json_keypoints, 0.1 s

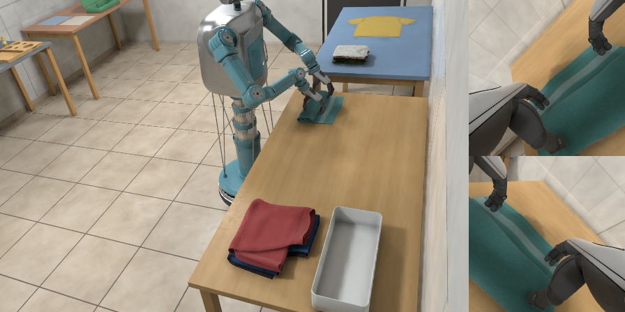R 444 -80 851, -15 0 -99, 99 1 -15, 68, tips 15 5 124, 21 88 125, 4 88 125. L 446 105 849, -15 0 -99, -99 -1 15, 68, tips 15 -5 124, 21 -88 125, 4 -89 125. Base. Camera 933 -1927 1971, -39 71 -58, 91 39 -13
{"right": {"points": [462.0, -80.6, 969.2, 400.6, -80.6, 857.1, 487.8, -80.0, 844.0], "thumb": [15.3, 5.1, 124.1], "index": [21.0, 88.4, 125.0], "middle": [4.0, 88.3, 125.3]}, "left": {"points": [463.7, 105.0, 967.9, 402.2, 104.8, 855.8, 489.3, 105.4, 842.6], "thumb": [15.2, -5.3, 124.1], "index": [21.0, -88.3, 125.2], "middle": [4.3, -88.5, 125.4]}, "base": [0.0, 0.0, 0.000]}

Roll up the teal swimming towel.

{"right": {"points": [453.5, -80.6, 986.9, 398.1, -81.3, 871.6, 486.2, -80.8, 863.3], "thumb": [15.5, 4.5, 124.5], "index": [21.0, 88.2, 125.1], "middle": [4.1, 88.7, 125.5]}, "left": {"points": [455.1, 105.0, 985.6, 399.5, 105.2, 870.4, 487.4, 105.8, 861.8], "thumb": [14.9, -4.4, 123.8], "index": [21.1, -88.3, 126.0], "middle": [4.3, -88.5, 125.5]}, "base": [0.0, -0.1, 0.000]}
